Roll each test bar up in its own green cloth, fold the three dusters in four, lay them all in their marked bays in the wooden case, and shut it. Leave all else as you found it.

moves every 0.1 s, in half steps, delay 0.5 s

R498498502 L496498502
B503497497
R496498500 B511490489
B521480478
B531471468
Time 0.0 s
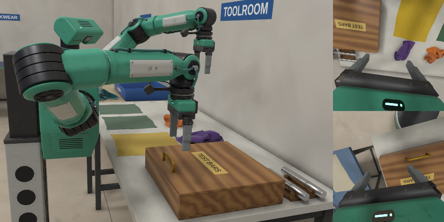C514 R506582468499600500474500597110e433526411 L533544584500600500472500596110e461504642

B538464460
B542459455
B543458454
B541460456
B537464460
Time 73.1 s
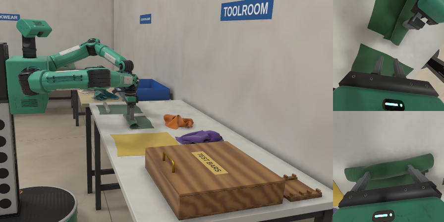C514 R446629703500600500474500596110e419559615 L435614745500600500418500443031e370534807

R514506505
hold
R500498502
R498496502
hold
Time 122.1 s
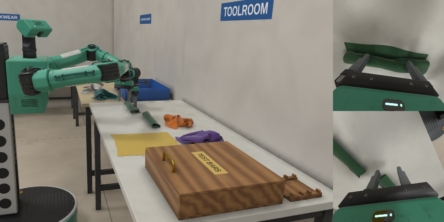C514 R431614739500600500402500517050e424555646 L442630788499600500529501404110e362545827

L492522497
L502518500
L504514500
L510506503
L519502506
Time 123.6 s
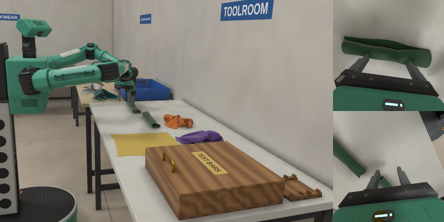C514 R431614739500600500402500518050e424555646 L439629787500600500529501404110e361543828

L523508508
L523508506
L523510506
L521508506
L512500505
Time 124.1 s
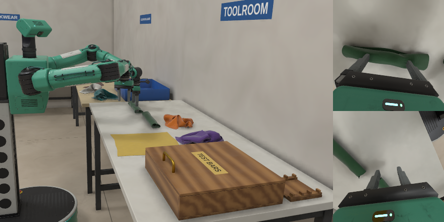C514 R431614739500600500402500518050e424555646 L446629789500600501529501404110e364546825

L504492502
L500478500
L498468498
L496458498
L496454498
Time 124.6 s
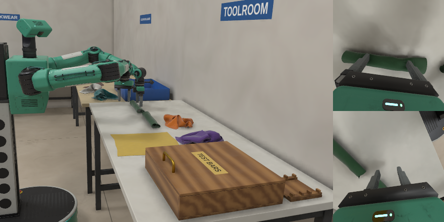C514 R432614739500600500402500518050e424555646 L452630791499600501529501404110e368549821

L496468498
Le503494492
hold
hold
L471504491
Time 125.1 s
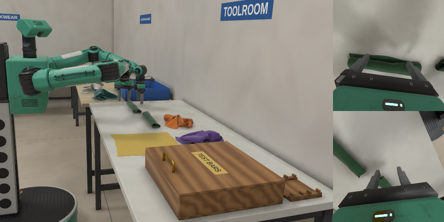C514 R431614739500600500402500517050e424555646 L453625791500600500529500404110e367547822

L444510483
L428512480
L428514480
L440520483
L457524488
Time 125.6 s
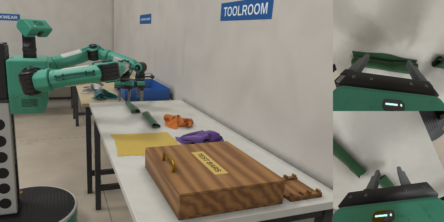C514 R432614739500600500402500518050e424554646 L453621791500600500529500404110e366544821

L477524492
L492520497
L500516500
L504510500
L508506501
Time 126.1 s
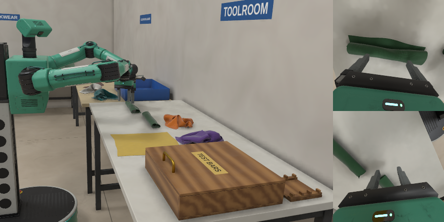C514 R431614739500600500402500518050e424555646 L437625786500600500529500404110e359540829

L514504505
L521504506
L523506506
L521508506
L518508504
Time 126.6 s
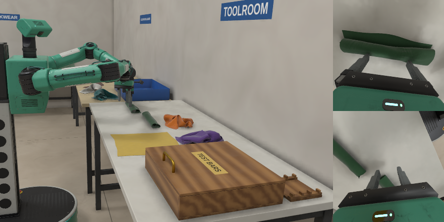C514 R431614739500600500402500518050e424555646 L435630786500600500529500404110e359542830

L520508504
L521508506
L521508506
L520508504
L520508504
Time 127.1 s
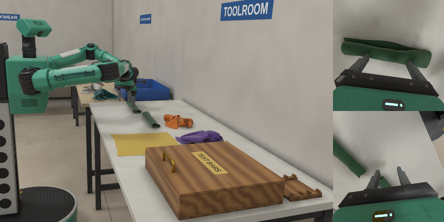C514 R431614739500600500402500518050e424555646 L440629787500600500529500404110e361544828

L518508504
L516510505
L514510503
L508508501
hold
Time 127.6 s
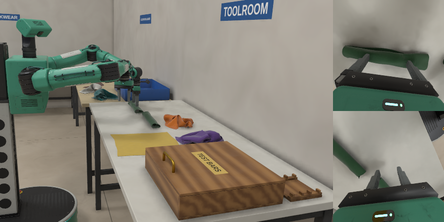C514 R431614739500600500402500518050e424555646 L446629789500600501529501404110e364546825

hold
L496506498
hold
L498504498
L500502500
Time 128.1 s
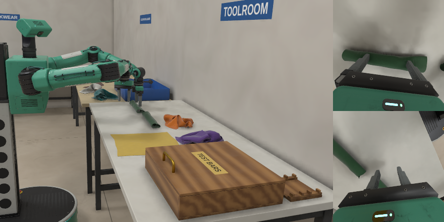C514 R431614739500600500402500518050e424555646 L450630790499600501529501404110e367548822

L502502500
L502500500
L502498500
L502496500
L500492498e503500494
L498490498e501496494
L498486498
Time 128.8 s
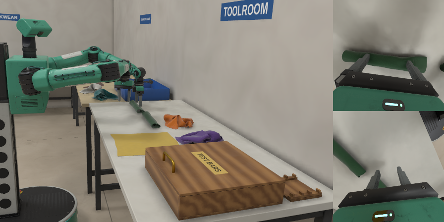C514 R432614739500600500402500518050e424555646 L451630790499600501529501404110e367549822

L496480500
L496472500
L498464500
L498460498
L498462498
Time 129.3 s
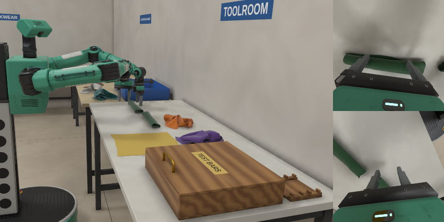C514 R432614739500600500402500518050e424555646 L452629790500600500529500404110e367548822

L498478500
L498492500
hold
hold
hold
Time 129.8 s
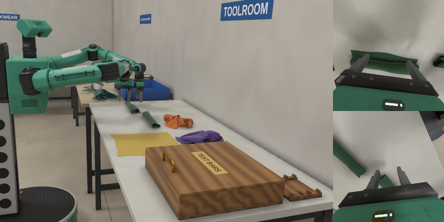C514 R432614739500600500402500518050e424555646 L452621790500600500529500404110e366544822

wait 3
L498498500
hold
hold
L469504493
L442508485
L428510482
L430514482
L442516485e482490518
L455520486
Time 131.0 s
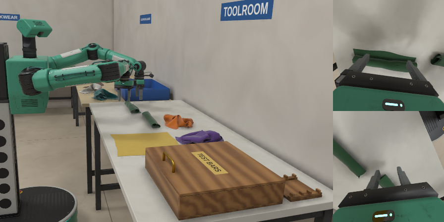C514 R432614739500600500402500517050e424555646 L451619790500600500529500404110e365543822

L467522491
L477522494
L488524497
L496526498
L500524500
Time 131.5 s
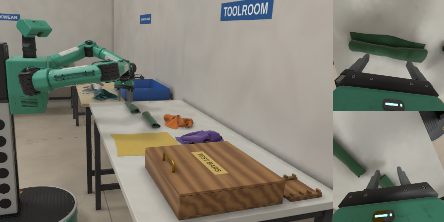C514 R431614739500600500402500518050e424555646 L435623786500600500529500404110e357539830

L502520500
L508510501
L514502505
L518498504
L518498504
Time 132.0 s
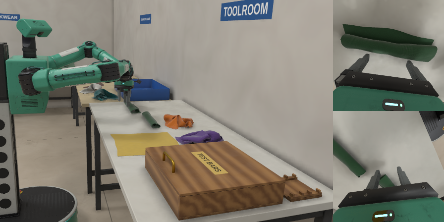C514 R431614739500600500402500518050e424555646 L431630785500600500529500404110e357540832

L521496506
L523496506
L527496508
L527496508
L527498508
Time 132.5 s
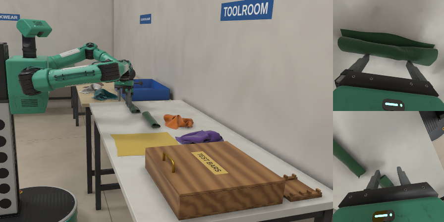C514 R431614739500600500402500517050e424555646 L434632786500600500529500404110e359543831

L527502508
L527506506
L525508506
L525508506
L525508508
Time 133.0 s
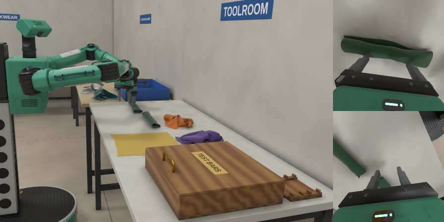C514 R431614739500600500402500518050e424555646 L441630788500600500529500404110e361544828

L525508508
L525508506
L523508506
L521510506
L520510504
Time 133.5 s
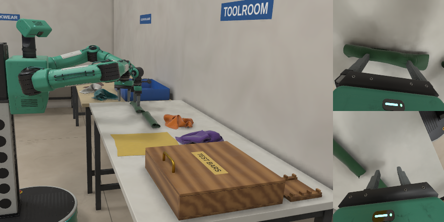C514 R431614739500600500402500518050e424555646 L448629790500600501529501404110e365547824

L518510504
L516508503
L512506503
hold
hold
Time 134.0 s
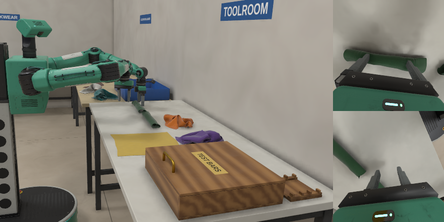C514 R431614739500600500402500518050e424555646 L455629792499600501529501404110e369550820

hold
L498500500
hold
L498500498
hold
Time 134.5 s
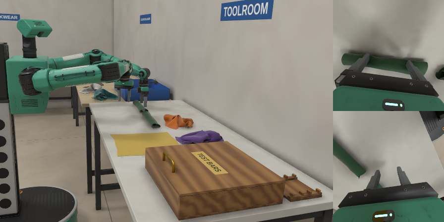C514 R432614739500600500402500518050e424555646 L459631793499600500529501404110e371553817

L498496500
L498494500
L500490500
L498484500
L498478498
L498472498
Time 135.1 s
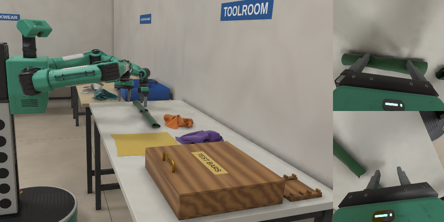C514 R432614739500600500402500518050e424555646 L459631793500600500529500404110e371553817

L494462499
L490454497e496476496
L486454495e492472499
L484458495
L486472497
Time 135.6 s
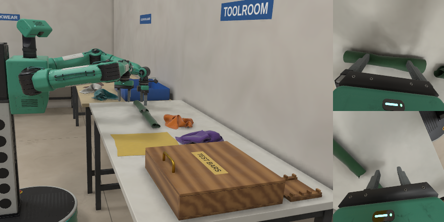C514 R432614739500600500402500518050e424555646 L459628793500600500529500404110e371552817

L494488499500502500500
hold
hold
hold
R498492498 L496492498
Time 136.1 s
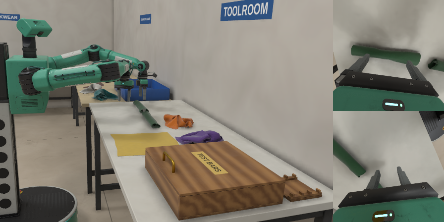C514 R431614739500600500402500517050e424554646 L457617792500600500529500404110e368545818

R498480498e500486502 L496482498e504488496
R498468500e500470504 L498468500e506474495
R498456500e500458504 L498454500e506464495
R498448498e500456504 L496446500e504460496
R498444498e500456502 L498444500e503458494
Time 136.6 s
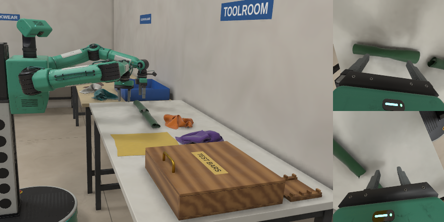C514 R432614739500600500402500518050e424554646 L456616792500600500528500404110e368544819

R498448500e500458504 L498448498e505460493
R498454500e500460504 L498454498e506462495
R498454500e500458504 L498454500e506462495
R498454500e500458504 L498456500e506462495
R498454498e500458504 L496454498e506462495
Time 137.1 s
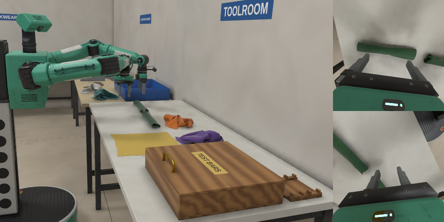C514 R432605739500600500402500517050e424546646 L456607792500600500528500404110e367535819

R496454498e500460504 L496452498e506462495
R498454498e500460504 L498454500e506464495
R498454500e500458504 L498454500e505462493
R498456500e500460504 L498456500e505464493
R498462500e500464504 L498462498e506468495
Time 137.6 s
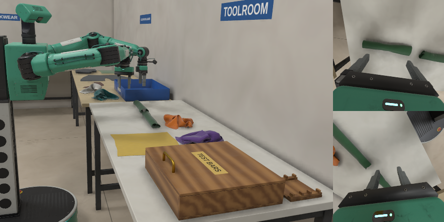C514 R432592739500600500402500518050e424533646 L456594792500600500528500404110e367523819

R498472498e502470504 L496472498e508474495
R498486498e502484504 L496484500e506488497
L498496500
R498498500
hold
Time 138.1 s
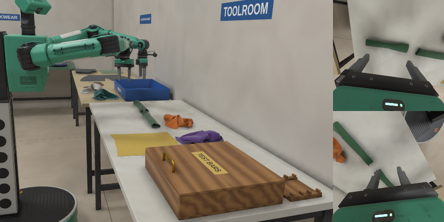C514 R432580739500600500402500518050e424521646 L456582792500600500528500404110e367511819

hold
R484500479500496502500 L472494499500500500493
R470504456501492506500 L446496497500500500486
R458506439499490510500 L425496497
R452506432499488510497 L413494496500498500493
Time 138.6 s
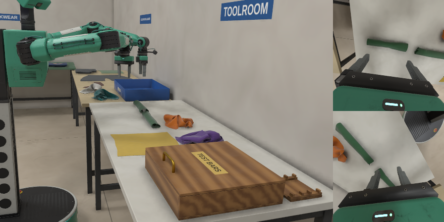C514 R432577739500600500402500518050e424517646 L456579792500600500528500404110e368507819

R449508426499486512500 L405496498
R447510420499486514500e488512429 L399498497500500500492e444472545
R442510413497484514500 L395498497
R437510407497484514500 L393496497500500500493
R435510405497484514496 L395496497
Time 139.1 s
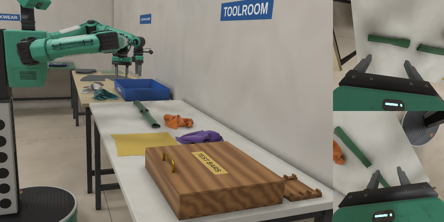C514 R427577731496600500401496513050e424519638 L447579791500600500528500404096e362503826

R437512403499482516500 L399496497500500502493
R437512403499482516500e462518415 L409498496e450488529
R437512403497484516500e459514419 L421498497500500500493e454490524
R437510405497484514500e455514424 L436498498e464494519
R440510409497484514500 L450498498
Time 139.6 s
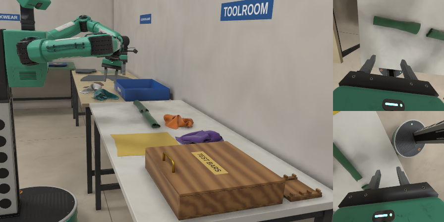C514 R412580709484599497401484499047e420522617 L421578791501600500529500404074e345495839

R444510417497484514497 L472498501
R451510422497486514500
R456508430499488512500
R460506439499488510500
R465504451499490508500
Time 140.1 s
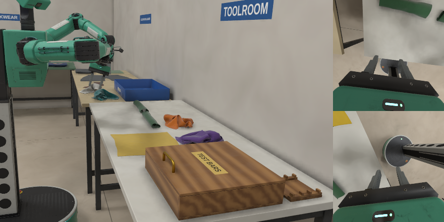C514 R396584683472596493406471484044e408527594 L398578790501600500529500404060e330492847

R473504462499494506500 L496498500
R484502479
R493500493498498500500
R498498500
hold
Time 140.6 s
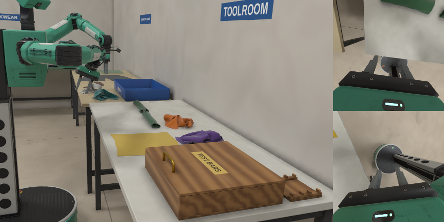C514 R383586663462592489412460473041e395532577 L395578790501600500529500404060e328492848

hold
hold
hold
R498498502
hold
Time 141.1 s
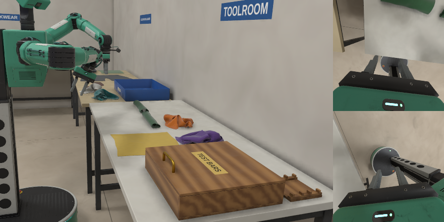C514 R380587658460591486414458470041e390533573 L395578790501600500529500404060e328492848

hold
R496498500
hold
B500499500
B502495500
B504489500
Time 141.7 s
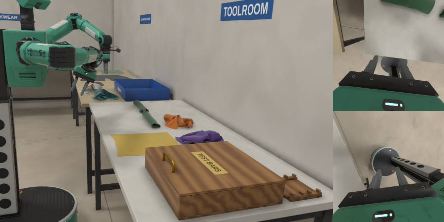C514 R380587658460591486414458470041e391533574 L395578790501600500529500404060e328492848

B506483500
B507478500
B509472500
B511467499
B512462499
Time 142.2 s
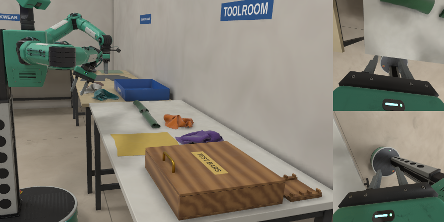C514 R380587658460591486414458471041e391533573 L395578789501600500529500404060e329492848

B514457500
B516453500
B517449499
B518445499
B519441500
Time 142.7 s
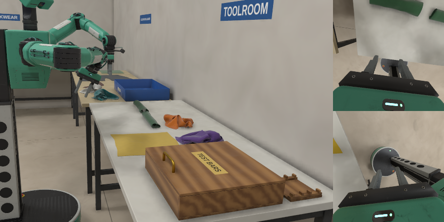C514 R389587645460591486414458471041e399533562 L405578777501600500529500404060e337492837

B520438500
B521435499
B522433499
B523432499
B523431499
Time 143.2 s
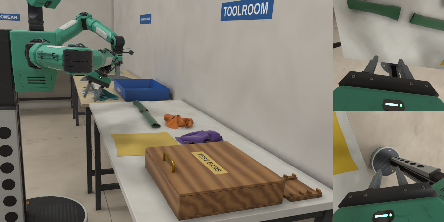C514 R406587622460591486414458471041e415533540 L422578754501600500528500404060e354492815

B523429499
B523429500
B524429499
B523430499
B523430499
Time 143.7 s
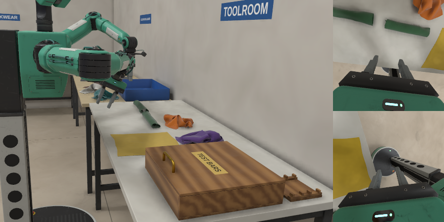C514 R429587592460591487414458471041e437533510 L445578723501600500528500404060e376492785

B522432500
B522434499
B521437499
B520440499
B519443500
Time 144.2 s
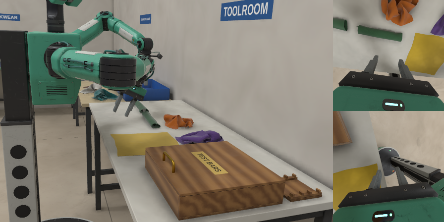C514 R452587559460591487414458471041e460532478 L469578690501600500528500404060e400492753

B518446500
B516450500
B514455499
B513460499
B512464499
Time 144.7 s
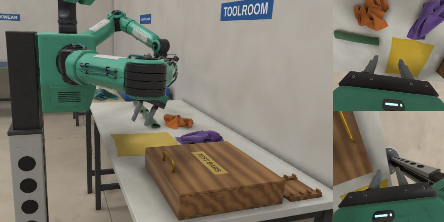C514 R474587530460591487414458471041e482533448 L491578661500600500528500404060e423492723

B510469500
B508475500
B507481500
B505486500
B503492500
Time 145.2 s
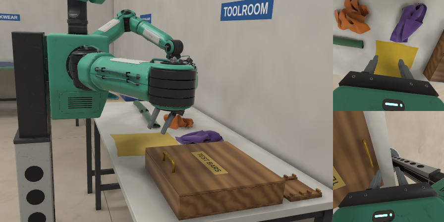C514 R489587508460591487414458471041e498532426 L506578640501600500527500404060e439492701

hold
hold
R504510504
R514526503
R522536502
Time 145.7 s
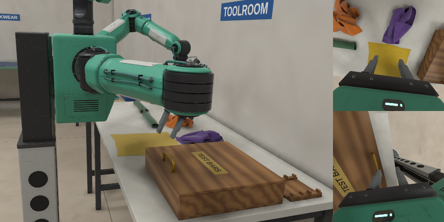C514 R496587499460591487414458472041e506532415 L513578630500600500527500404060e447492690

R524540504
R518538504500498500500
R512536503
R504532502
R496530500
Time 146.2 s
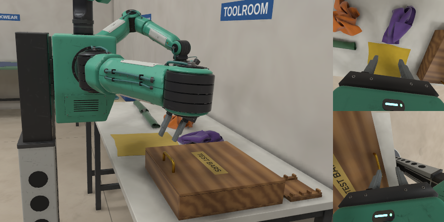C514 R498591500460591487414458472041e506533415 L513578630501600500527500404060e447492690

R492528499
R490528499
R488526499
R488522497
R490514497
